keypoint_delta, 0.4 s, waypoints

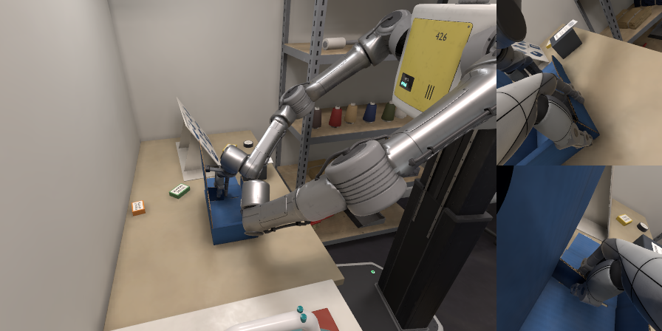R -121 665 888, -14 98 -13, -22 9 97, 0, tips 18 45 133, 25 60 137, 6 58 134, -11 48 130. L 18 659 707, -1 100 -1, 13 -1 -99, 36, tips 13 -20 136, 29 -96 138, 7 -48 126, -12 -45 119. Base. Camera 700, 0 51 86, 100 0 0

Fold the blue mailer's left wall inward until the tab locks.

R501504500501500498501500498t508522490i497483494m500491495r500500500 L499501499498501518502500485t506468494i497503500m499503498r500500500 B500500500
